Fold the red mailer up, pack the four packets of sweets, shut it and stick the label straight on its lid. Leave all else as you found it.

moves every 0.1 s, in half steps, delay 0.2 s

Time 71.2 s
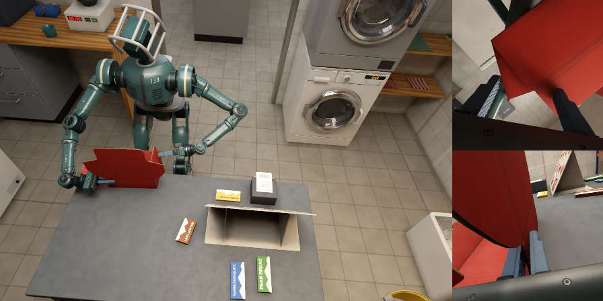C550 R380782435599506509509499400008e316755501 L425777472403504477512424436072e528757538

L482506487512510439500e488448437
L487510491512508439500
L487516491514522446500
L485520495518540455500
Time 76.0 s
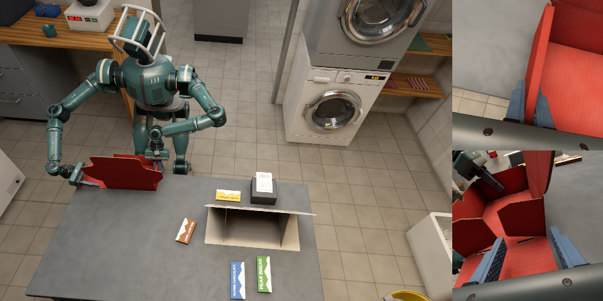C550 R360787441596529493492504400064e294749513 L427789451499588452400500501009e499725493

R482492601493520481500
R482492601493520481500
R482494601491520479500
R481496599491520479500
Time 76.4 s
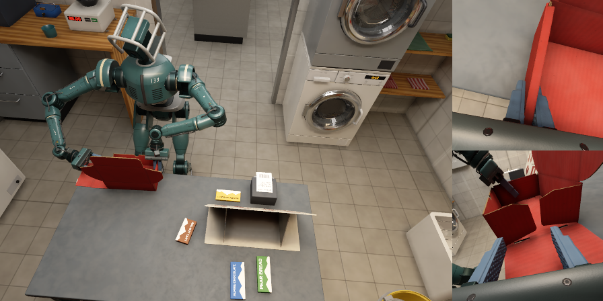C550 R356786462596515477477500403064e278749536 L427789451499588452400500501009e499725493

R470512590495516485500
R455534577496508489500
R454564550498502493500
R464586527e508530491
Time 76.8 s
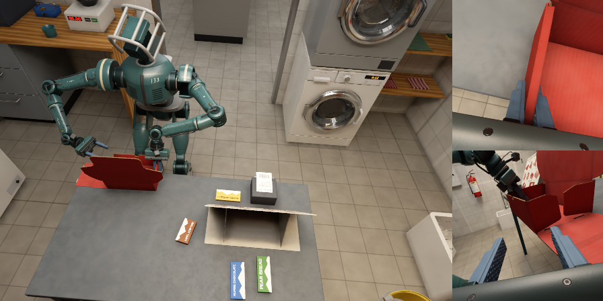C550 R350787482593502463463500407064e271744557 L427789451499588452400500501009e499725493

R481572513
R493532502
hold
hold
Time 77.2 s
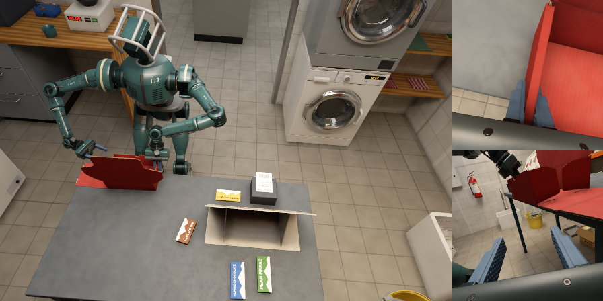C550 R343801488593500463463500407064e272747558 L427789451499588452400500501009e499725493

hold
hold
R500500500
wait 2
R498500477
R498500456
R497496448
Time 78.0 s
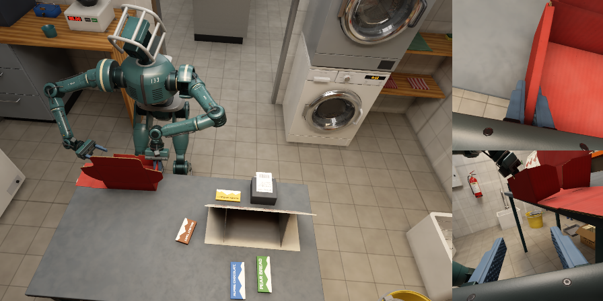C550 R343801488593500463463500407064e272748558 L427789451499588452400500501009e499725493

R496492452497502503504
R499472470488504514500
R503452490476504525508
R511440499470502532500
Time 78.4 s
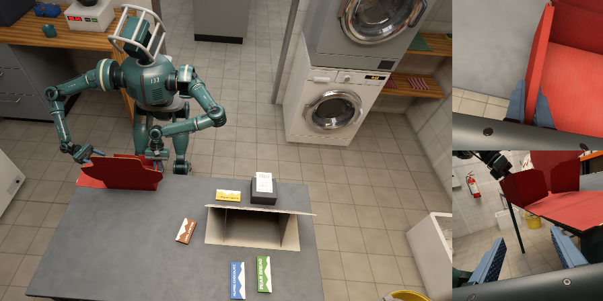C550 R343800478593500463463499407066e274751553 L427789451499588452400500501009e499725493

R521440500466500534507
R534444497464496530500
R544450498462490526503
R548458496464482533500
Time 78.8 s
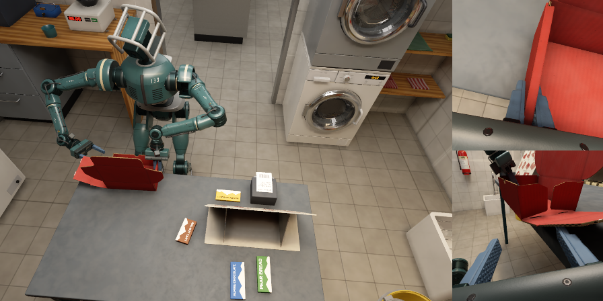C550 R345789477591512460465472411081e271742558 L427789451499588452400499501009e499725493

R551466493467474545500
R552474489473464550500
R549484486477456551503e513498429
R541496485485458558500
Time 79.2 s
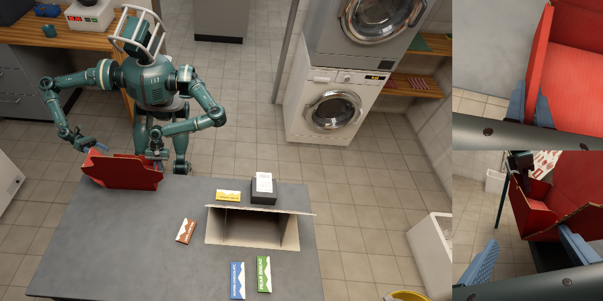C550 R355779476591525467486443419084e270739556 L427789451499588452400500501009e499725493

R536502483488464566500
R528508479485474569500
R524512475481480568500
R522516474477484564500
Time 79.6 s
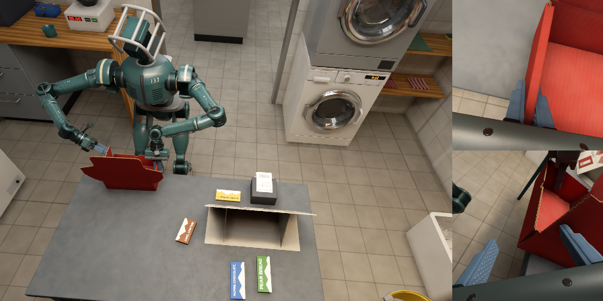C550 R364777473580559488536437431087e274737539 L427789451499588452400500501009e499725493

R521520473472484557490
R516524469466478549500e543480437
R514526462464470543488e536484449
R509524455466466531500 Le500498500
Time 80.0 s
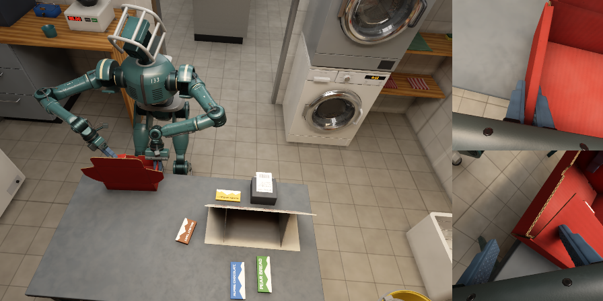C550 R369779468547586483570451448081e282732523 L427789451500588452400500500009e499725493

R503530450472466523491
R500534448476470522500
R496540452479476527490
R494548461482486540500
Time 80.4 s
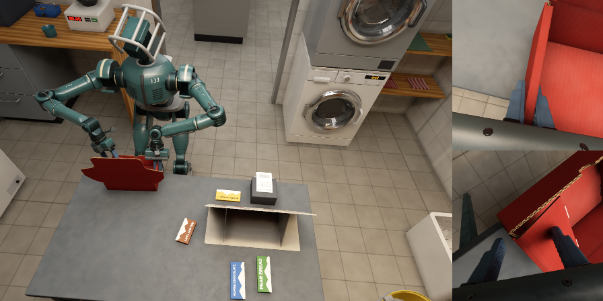C550 R372781459534589468589459480061e288730515 L428789451501588452400500499009e498724493

R489558472487498552486
R489542485488502551500
R491516495488502542485
R489508501493502526500
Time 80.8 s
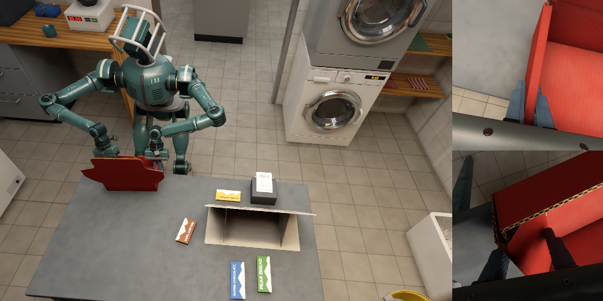C550 R372788451516590459598480496043e295730508 L427789451501588452400501500009e498724493

R489504501497500510490
R486504501500500503490
R487504502500500500490
R489502501500500500491
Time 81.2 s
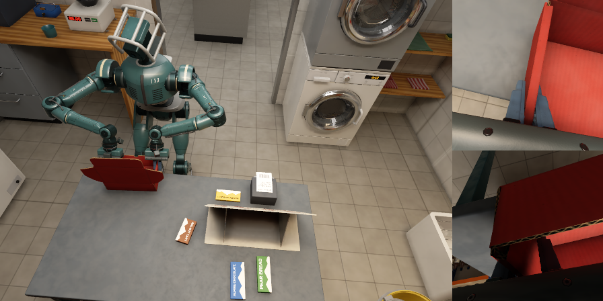C550 R369790451498588453600500496022e301729503 L427789451500588452400500500009e498724493

R489502501502502501493
R493502499502502501495
R493502499502502501495
R494502498502504501495
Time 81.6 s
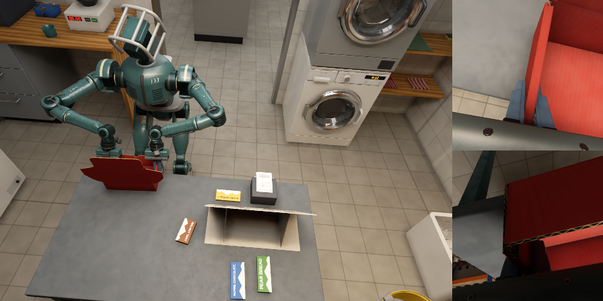C550 R368790451499588453600500496010e299729505 L427789451500588452400500501009e498724493

hold
hold
R492502472502504501506 L501506472503500500506
R492504445 L498506443503502500500
R493504434 L500508429503502500500
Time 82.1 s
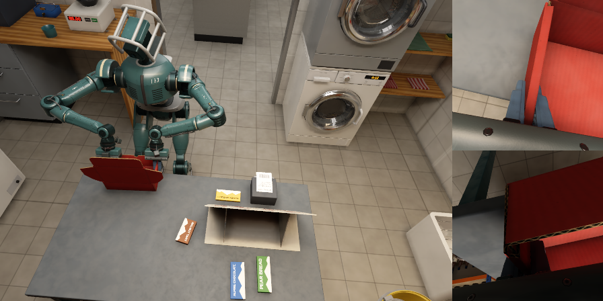C550 R368790451499588453600500497009e299729505 L427789451500588452400500501009e498724493

R497504436 L499508431502504501500
R497506436 L497508429
R495508441 L498510432500502500500
R498514462 L498518456500502500500
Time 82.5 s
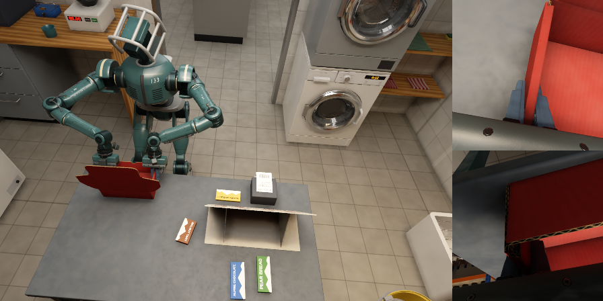C550 R367790440498588453600500496009e303729502 L426789438499588453400500503009e495724491

R500524484 L502526483
R500532497 L503536497500500500506
R500538497 L501542498503500500500
R500540500 L501542498
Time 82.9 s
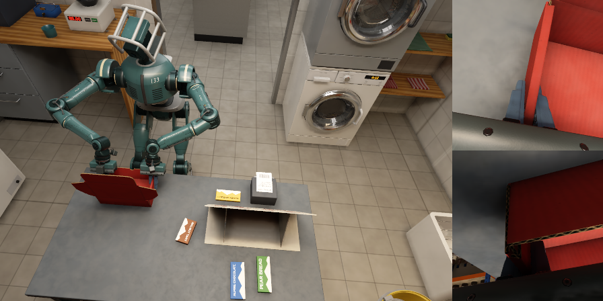C550 R366790432497588452600501496009e307730500 L426790429498588452400500505009e491726489

R500542500 L501542498
R500542500 L501540498
R500540497501500498506
R500538497
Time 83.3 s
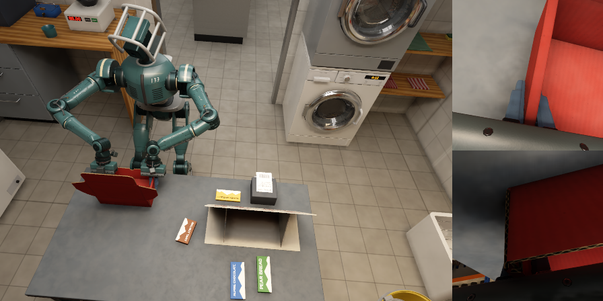C550 R367792432498588453600500496010e307731499 L426792429498588453400500505009e490727489

R500538497500500500510 L503536497500500500510
R500536497499500502508 L503536497499500502508
R498534496497500500500 L503536497
hold
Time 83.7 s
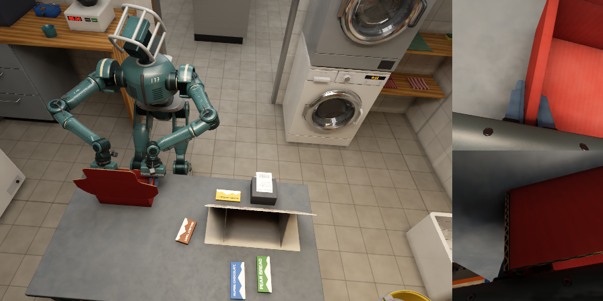C550 R367793432498589454600500496018e307731499 L426793429498589454400500505013e490727489

hold
hold
R498534496496500502508 L504532495497500497508
R498522496 L504522495
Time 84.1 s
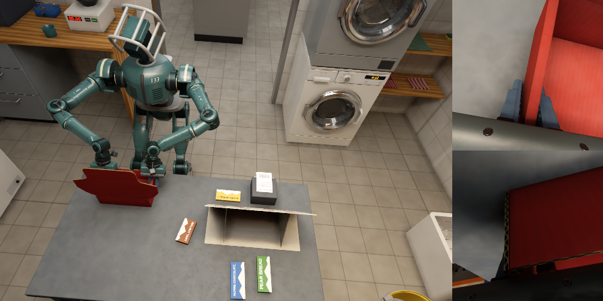C550 R367793432499589455600499496018e307731499 L425793429497589454400499505017e490727489

R498510496496500502514 L504510495496500499509
R498496496 L504496495
R498486496 L502484494
R500486497 L501484496
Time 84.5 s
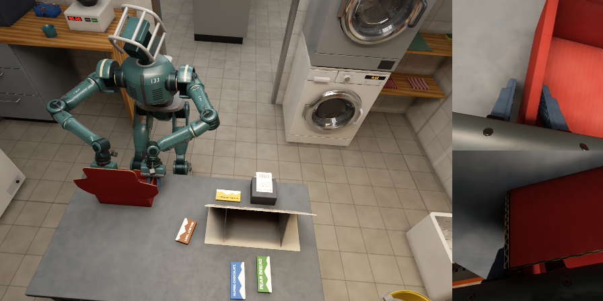C550 R367792432498589455600500496032e307731499 L426792429498589455400500505031e490727489

hold
hold
R498502499500500500500
R500502500
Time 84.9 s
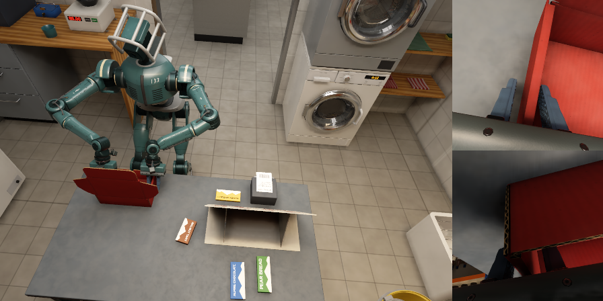C550 R367790431498588453600500496032e306730500 L426790429498588453400500505031e491726489

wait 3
L501502498
R502502501
L500502500
hold
hold
L502454520
L506406539500500500540
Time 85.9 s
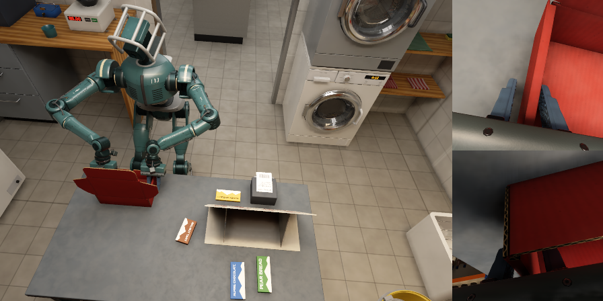C550 R367791432498588453600500496032e306730500 L426790429498588453400500505031e491726489

L513382540499498502540
L519390530502492504540
L522412514508474515540
L526436501512456526540e521476515
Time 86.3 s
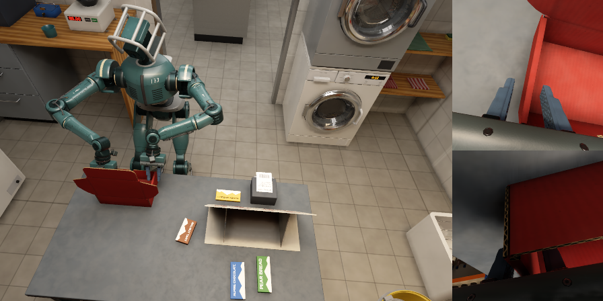C550 R367790432498588453600500496032e306730500 L427775435498588453400500504042e496718492

L530450486512448532540e520484514
L534454479511446533540
L533458473511446533532
L530462468510446532500
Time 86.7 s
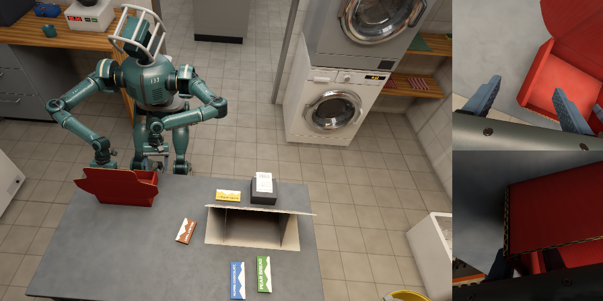C550 R367790432498588453600500496032e306730500 L433759435495590458404484477078e500712495

L529464459501446533500
L526464451490448531500
L524468444480448530500
L519468438477448530500
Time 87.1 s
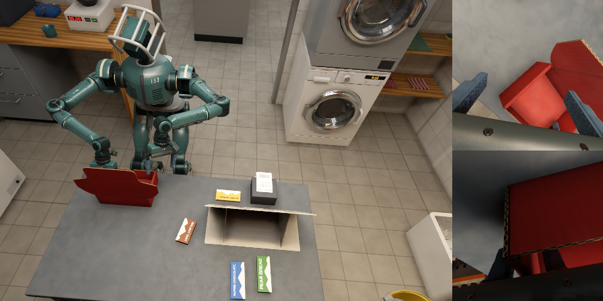C550 R367791432498588453600500496032e306730500 L439750429489591459428465441110e503712497

L519470435475448529500
L519472432474448528500
L520474433474448528500
L520472433474448530500
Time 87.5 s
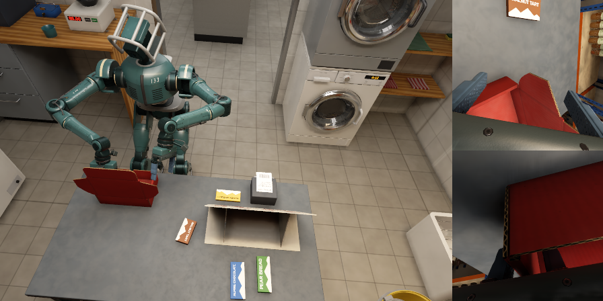C550 R367791432498588453600500496032e306730500 L444744416490580441464442427110e504713498

L520472433474448530500
L522472434474448528500
L522472437474448528500
L522472437475448529500e454498477
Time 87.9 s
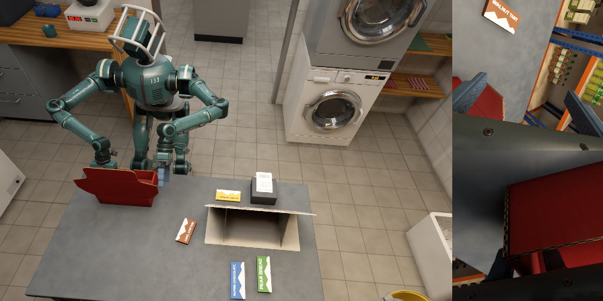C550 R367791432498588453600500496032e306730500 L449738401500567425506426434110e500714495

L522472437475448529500e446494477
L521474442475452526500e443496477
L514484465483468517500e462500486
L505494488e485500495
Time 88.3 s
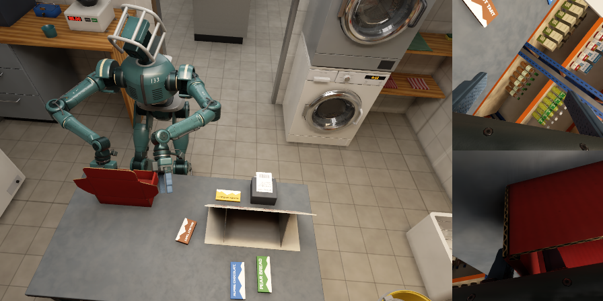C550 R367791432498588453600500496032e306730500 L454732388519554418544421457110e491714490

Le497506497
hold
hold
R500452518 L519510540511524499500
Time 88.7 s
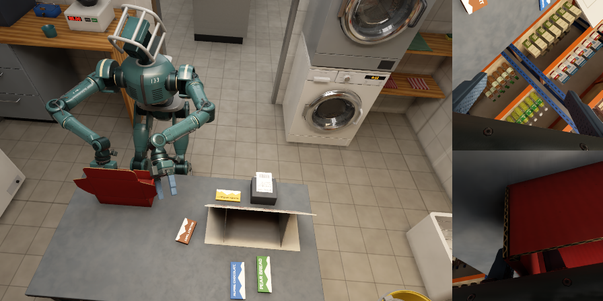C550 R367791432498588453600500496032e306730500 L456730383526550417555422471110e486714488

R500406540500500500540 L538520582521546500500
R499386557500502500540 L554520607523554501500
R495404561503508500540 L546522606523556501500
R490438555508530497540 L543524603524558500500
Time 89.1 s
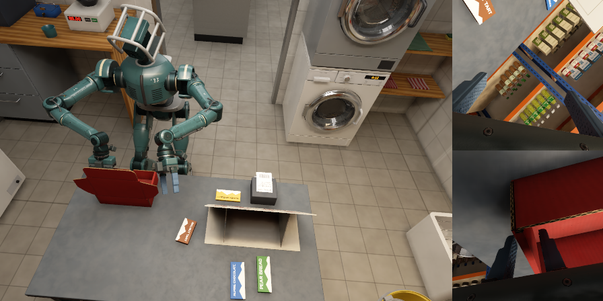C550 R367781435498588453600500496035e304725501 L460732391513556418549424457110e498715494

R490468549514550493500 L545522607524558500500
R490486549515560492500 L548522610524558497500
R488494551516562493500 L549522608522558490500
R489498553516562493500 L551520610522558487500
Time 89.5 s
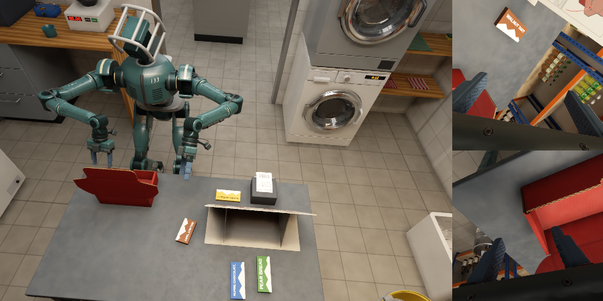C550 R365767447492591458597498476071e301718503 L469737414482568429525434430110e520719512

R487500555515562492500 L551520610522556487500
R487500555515562492500e499496502 L553522611520558489500
R487500555515562492500e497496503 L549520605518554489500
R490500555510562488500e485498511 L534512568512534492500
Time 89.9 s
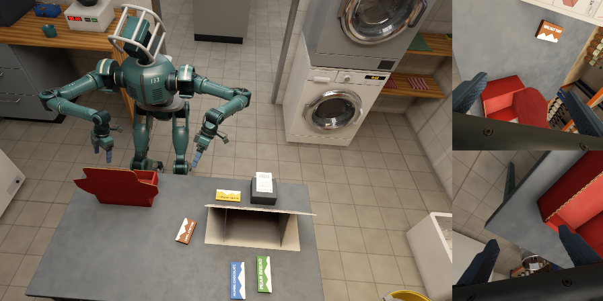C550 R362766458482595475576497435084e303717502 L479741437463580452488445417110e530722527

R491500553505562485500e474506518 L512504526507514498500
R491498550503562484500 L499500504503504500500
R494500550503562484500
R494498550502562483500
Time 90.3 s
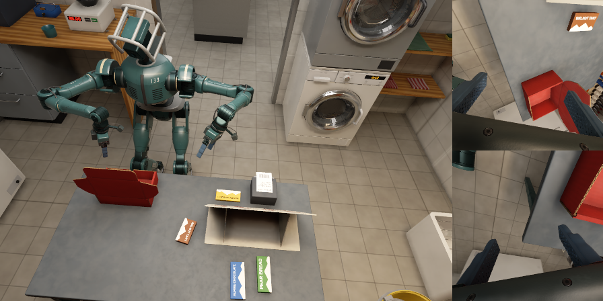C550 R360766470483598490539498408084e300717505 L486743452457585469465453419110e533723534

R494500550502562483500
R494500550503562484500
R495498546503558484500
R497498529503538490500
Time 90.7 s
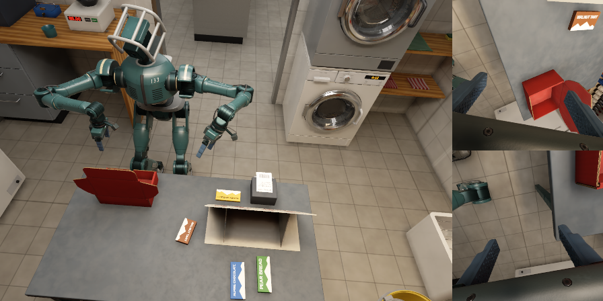C550 R358766480493600497494497400084e293719510 L486744452457585470464453419110e533723534

hold
hold
hold
hold
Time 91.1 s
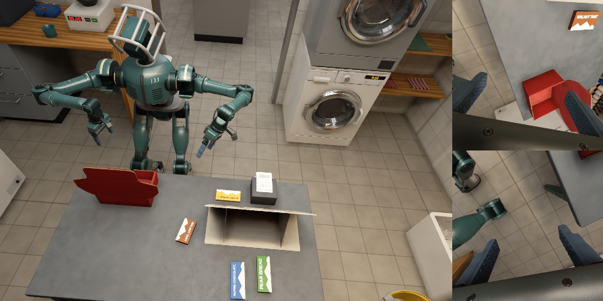C550 R358765487500600500466500406084e288720515 L486744452457585470464453419110e533723534

hold
hold
R497500500
hold
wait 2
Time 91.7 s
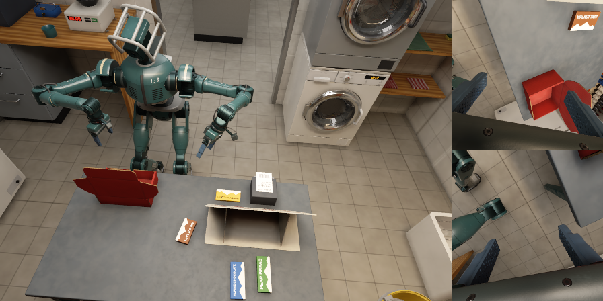C550 R357765487500600501466500406084e288720515 L486744452457585470464453419110e533723534

hold
B501502501
B503505501
B504508502
B505510503
B505512504
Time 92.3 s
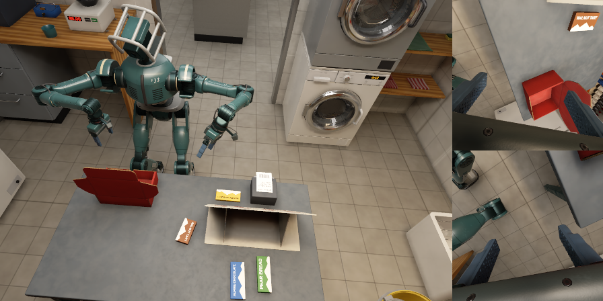C550 R358765486500600500467500406084e289720514 L487743451457585470464453419110e534723534

B506515504
B508518504
B509520505
B510522506
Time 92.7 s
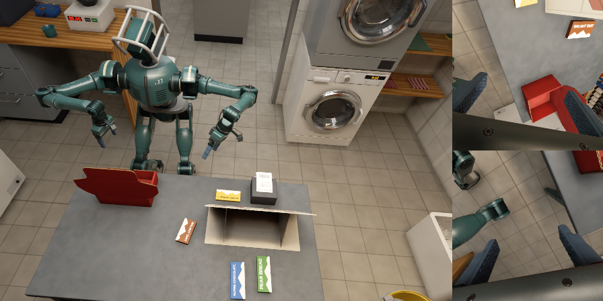C550 R364765483500600500468500405084e295720511 L493743450458585469465453419110e540723532

B511524507
B512526507
B513527508
B513529508
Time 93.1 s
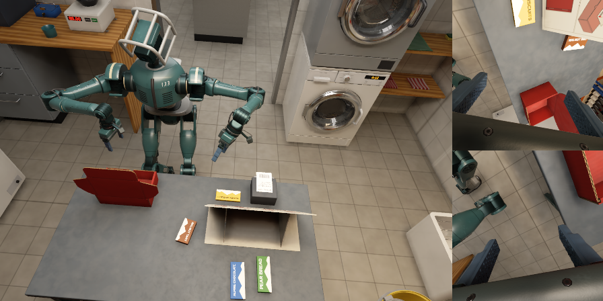C550 R375765478500600500469500405084e305720504 L504743447458585469467453418110e550723530

B514531509
B515533509
B516535509
B516536510
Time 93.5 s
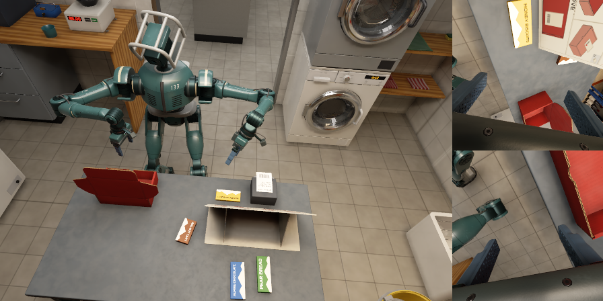C550 R389765471500600500472500404084e319720496 L520744443459585468469453417110e563723527

B516537510
B517538510
B518539511
B518540511
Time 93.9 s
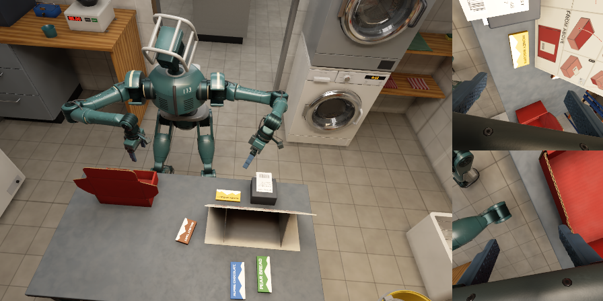C550 R407765463500600500474500403084e336720486 L538744439460585466471453416110e579723525

B518541511
B518541511
B518541511
B518541511
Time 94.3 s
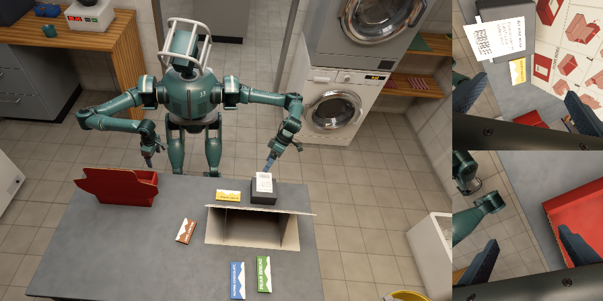C550 R428765455500600500477500403084e356720475 L559744435461585465474453416110e597723522

B519541511
B519541512
B518541512
B517540511
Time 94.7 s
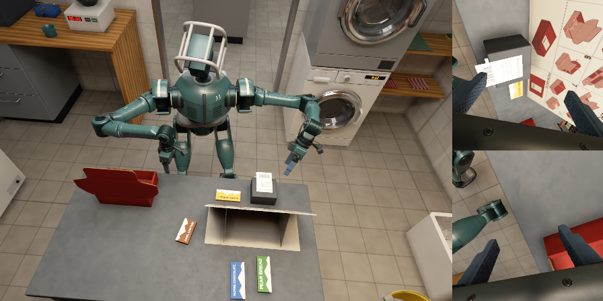C550 R449765447500600500481500402084e376720465 L581744431462585464477453415110e616723520

B517539510
R500500500 L500500500 B517538510
B517538510
B517537510
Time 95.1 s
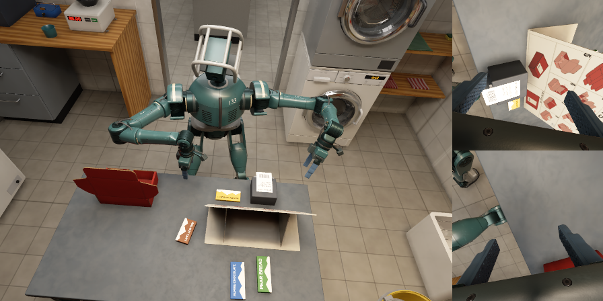C550 R470765440500600500484500401084e397720456 L603744429463585463479453414110e635723518

B516535510
B515533510
B514532509
B514531508
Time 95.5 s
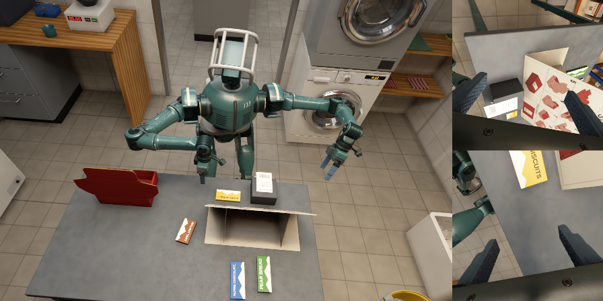C550 R490765435500600500487500401084e416720448 L623744427464585462482453413110e652723518

B513529507
B512526507
B511524507
B510522507
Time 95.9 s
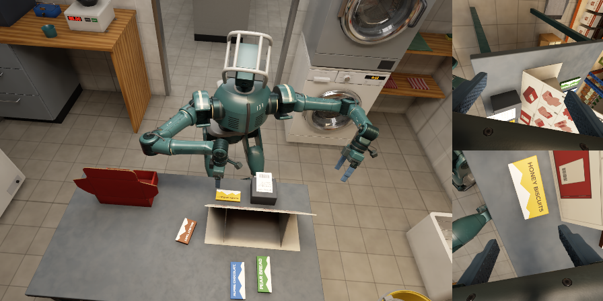C550 R506765430500600500489500401084e432720442 L639744426465585461484453413110e666723517

B509521506
B508518505
B507516504
B506513503
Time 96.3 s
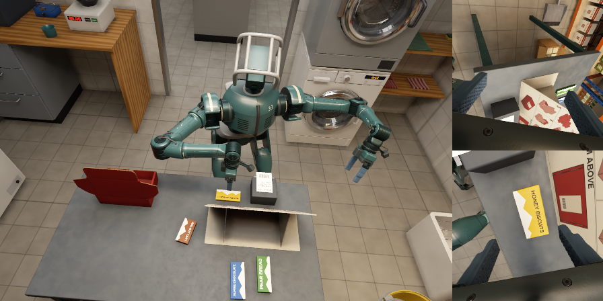C550 R518765427500600500491500400084e444720437 L652744426466585460486453413110e677723517

B505511503
B504508502
B503506502
hold
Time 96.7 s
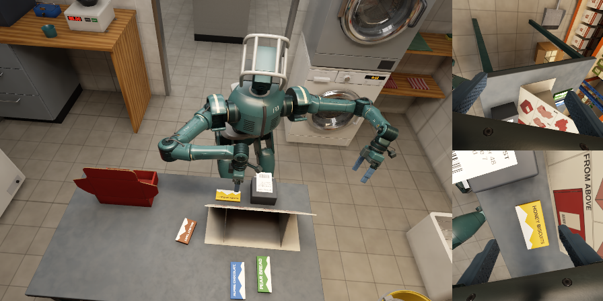C550 R526765426500600500492500400084e451720435 L659744426467585460487453413110e683723518

hold
hold
hold
hold
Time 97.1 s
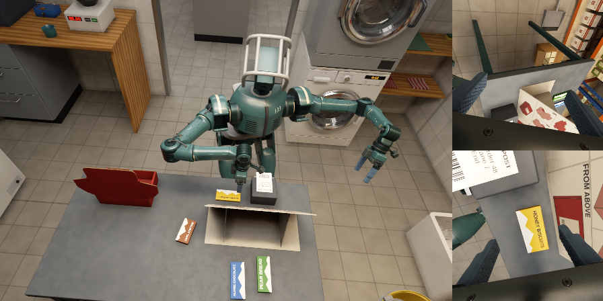C550 R528765425500600500493500400084e453720434 L661744426467585460487453412110e685723518

R479532500500500500490
R459566499
R450582500500498500500
R457582500
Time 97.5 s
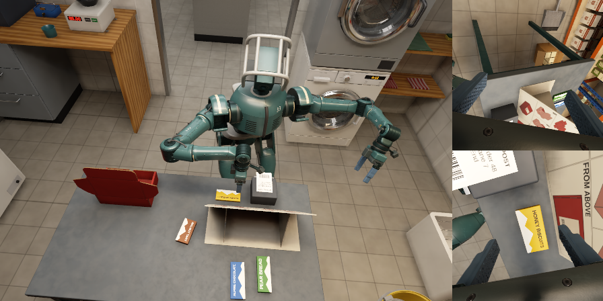C550 R526768425500600500493500400083e452721435 L661744426467585459487453412110e685723518

R469584500
R482582500
R492566501
R497546500498500499500
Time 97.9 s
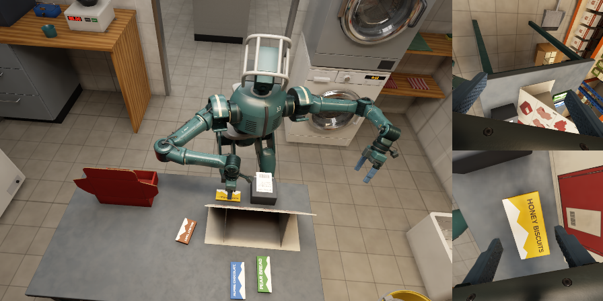C550 R517785425500600500494500400074e444729441 L661744426467585459487453413110e685723518

R500524500
hold
R501500498
R501500498500500500470
